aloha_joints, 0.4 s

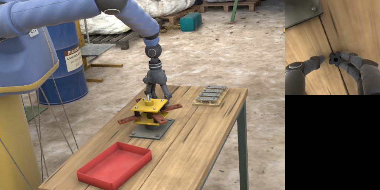R joints 101 16 -122 106 -59 2 37, 688 0 24, 0 0 -100, -77 63 0, 43, tips 0 -33 177, 15 33 178, -15 32 178. Torso joints 730. Base. Camera 975 -1810 816, -18 91 -37, 98 15 -12
[1.766, 0.282, -2.138, 1.846, -1.030, 0.041, 0.638, 0.28, 0.000, -0.033, 0.177, 0.015, 0.033, 0.178, -0.015, 0.032, 0.178, 0.730, 0.000, 0.000, 0.000]

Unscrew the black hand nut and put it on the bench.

[1.779, 0.289, -2.129, 1.856, -1.039, 0.050, 0.642, 0.33, 0.000, -0.035, 0.177, 0.015, 0.037, 0.178, -0.015, 0.037, 0.178, 0.730, 0.000, 0.000, 0.000]
